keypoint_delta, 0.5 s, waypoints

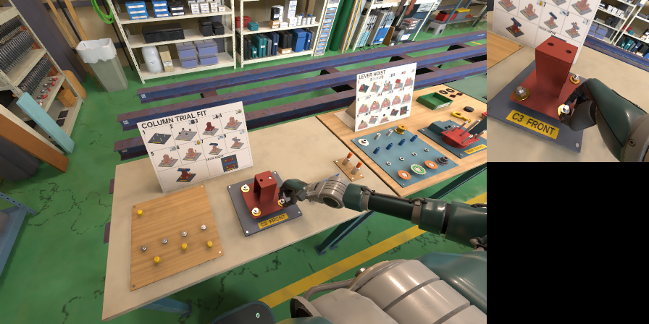R 150 641 354, -33 94 -12, -34 0 94, 7, tips 15 31 124, 15 63 125, 6 43 74, -10 41 65, -21 39 59. Base. Head -20 49. Camera 1558, 0 76 65, 100 0 0

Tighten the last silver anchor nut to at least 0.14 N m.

R499501491492500520504500509t503519493i504481493m500500495r500500494l501500495 B500500500
